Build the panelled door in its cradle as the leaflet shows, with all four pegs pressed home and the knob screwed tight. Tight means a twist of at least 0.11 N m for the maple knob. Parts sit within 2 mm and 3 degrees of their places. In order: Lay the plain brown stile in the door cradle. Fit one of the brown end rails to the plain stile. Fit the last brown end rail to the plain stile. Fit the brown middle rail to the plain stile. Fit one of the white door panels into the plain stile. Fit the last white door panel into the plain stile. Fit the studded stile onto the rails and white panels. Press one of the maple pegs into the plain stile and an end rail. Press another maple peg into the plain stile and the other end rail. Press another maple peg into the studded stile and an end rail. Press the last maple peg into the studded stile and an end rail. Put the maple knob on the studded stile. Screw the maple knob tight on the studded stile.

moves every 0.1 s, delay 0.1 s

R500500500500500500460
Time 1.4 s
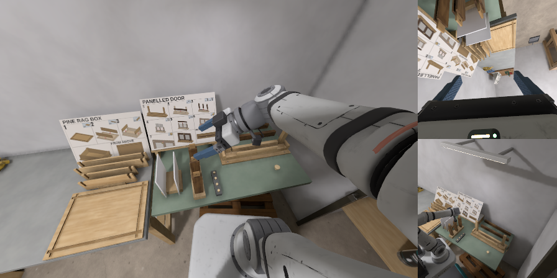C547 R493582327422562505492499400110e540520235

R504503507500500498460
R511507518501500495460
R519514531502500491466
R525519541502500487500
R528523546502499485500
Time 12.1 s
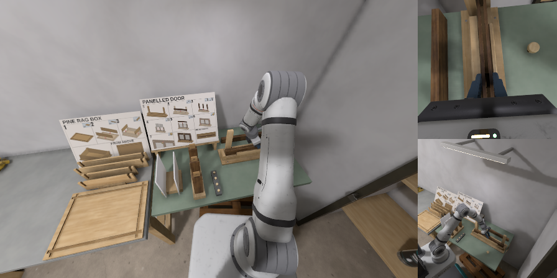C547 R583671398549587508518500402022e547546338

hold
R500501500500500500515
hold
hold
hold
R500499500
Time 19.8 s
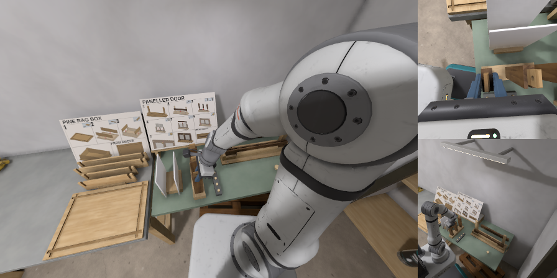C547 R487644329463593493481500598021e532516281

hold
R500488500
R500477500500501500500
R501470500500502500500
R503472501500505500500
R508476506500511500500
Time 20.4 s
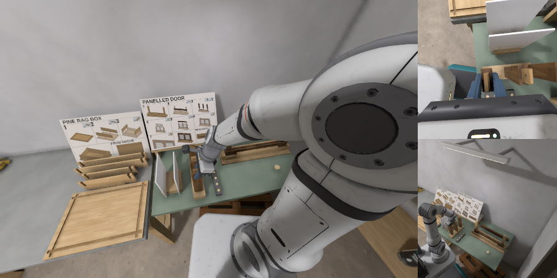C547 R487635329463593494484500599021e537515271

R514481510500516501500
R520485513500519500500
R524488516500520500500
R526489517500520500500
R528490518500520500500
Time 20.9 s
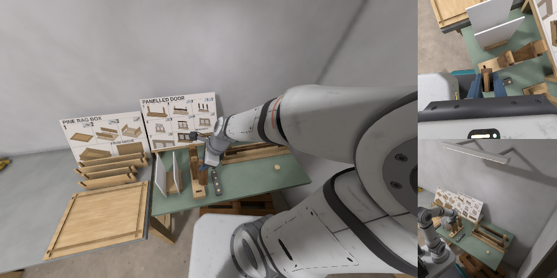C547 R497626335463593505513500599021e541515261

R529491518500519499500
R530492519500519499500
R531493519500520500500
R531493519500520500500
R531494519500520500500
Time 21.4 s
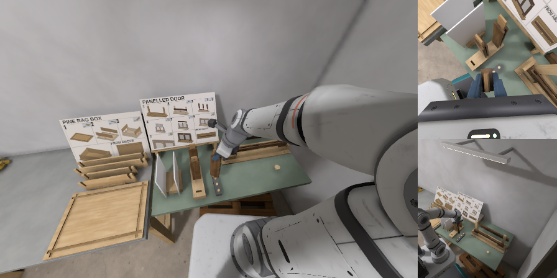C547 R512622344467593517546501589021e541515258

R531494519500520499500
R532495519500520499500
R532495519500520499500
R532495519500520500500
R532495520501520500500
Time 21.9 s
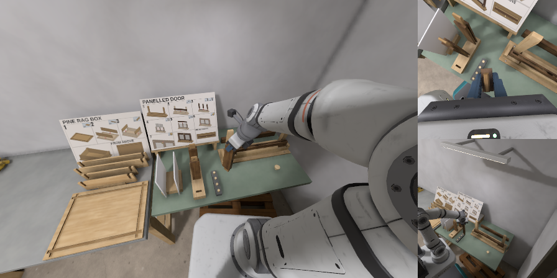C547 R528619353475593527574500567021e539515259

R533496519501520499500
R533496518500519499500
R532496518500519500500
R532497519500520500500
R533497518500520500500
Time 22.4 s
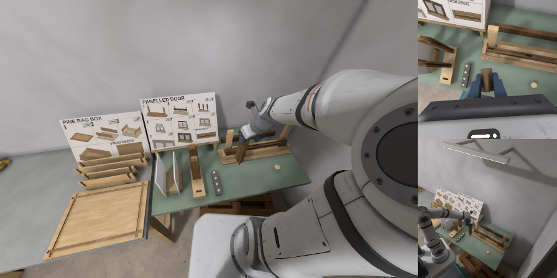C547 R545617363486593534593500538021e540515265

R532497518500520500500
R532497518500520499500
R532498518500520499500
R532498517500520500500
R532498516500520500500
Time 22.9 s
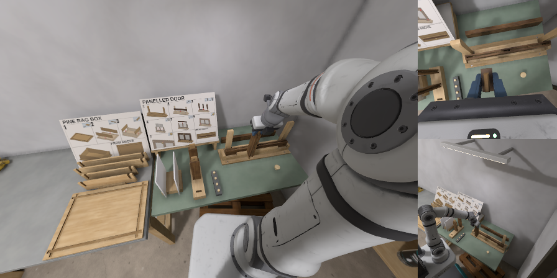C547 R562616371499593537600500503021e542515273

R532499516500519500500
R531499517500519499500
R531499517500520499500
R531499516500520499500
R531500515500520500500
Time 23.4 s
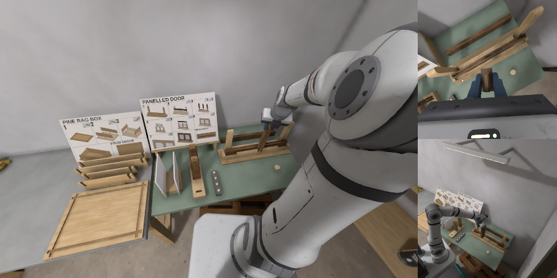C547 R578616380512593534595499468021e546517283

R531500516500520500500
R531500516501520500500
R531500516501519500500
R531501515500519500500
R531502515500520499500
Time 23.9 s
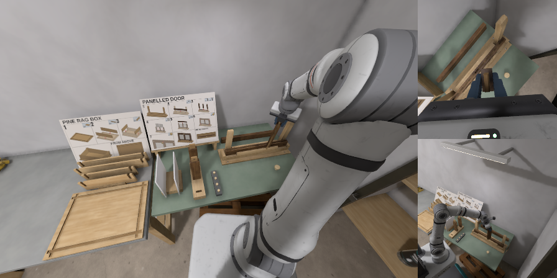C547 R595616387523593529578500438021e551520295

R531502515500520499500
R530502515500520500500
R531502515500520500500
R531503516500519499500
R531503516500519499500
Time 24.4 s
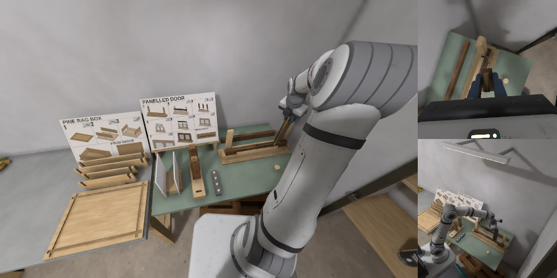C547 R611617395532593518551499414021e558526308

R531504515500519500500
R529504514501518500500
R526504513501516500500
R518502509500511499500
R512501506500507499500
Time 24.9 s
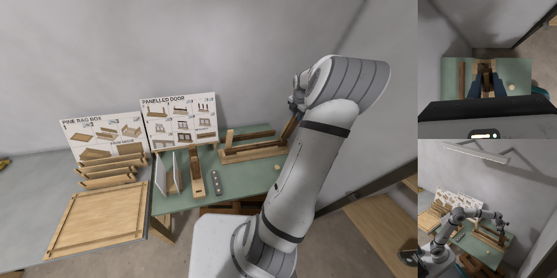C547 R625619402536593508522500403021e565535319

R506500503500504500500
R504500501500502500500
hold
hold
hold
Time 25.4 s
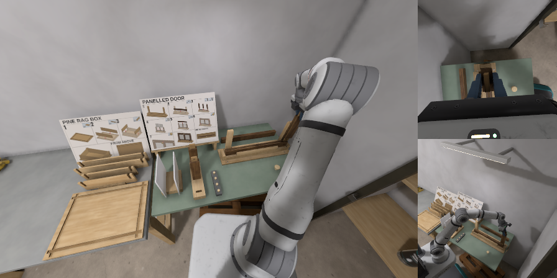C547 R628620403537593506518499402021e566536321

hold
R499502503
R499504506
R499507506
R499508503
R499509500
